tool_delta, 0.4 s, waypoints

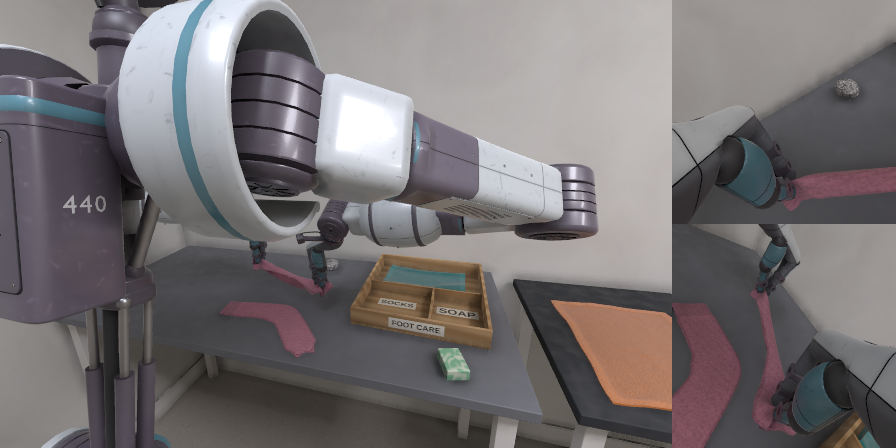R -65 434 849, 1 100 1, -36 0 93, 0, tips 21 47 153, 31 61 155, 6 62 154. L -295 431 1042, 1 100 1, -21 1 -98, 0, tips 21 -45 155, 30 -62 155, 6 -61 154. Base. Camera 558, -1 29 96, 100 4 0

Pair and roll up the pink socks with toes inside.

R495473470501501494501t502521492i498487494m500494497 L512535473499499495500t502474491i499513495m500505497 B500500500
